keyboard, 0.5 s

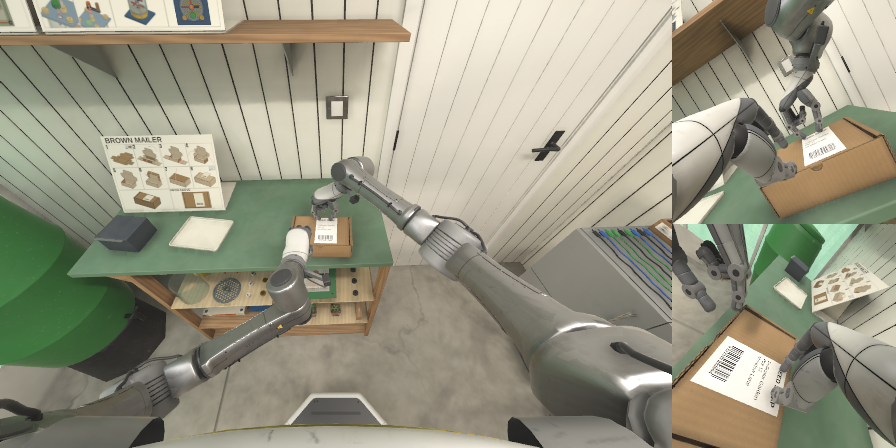R -42 608 579, 0 100 0, -99 0 11, 14, tips 15 29 134, 16 72 135, 7 47 80, -11 44 71. L -83 579 451, 9 79 61, 8 60 -79, 13, tips 15 -30 134, 16 -71 135, 7 -48 78, -11 -43 71. Base. Head 0 48. Camera 695, 0 74 67, 100 0 0

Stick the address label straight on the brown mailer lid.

R> z12 thumb 0 -2 0 index 0 3 0 L> a44 r1 w21 k16 e5 l9 x1 middle 0 1 2
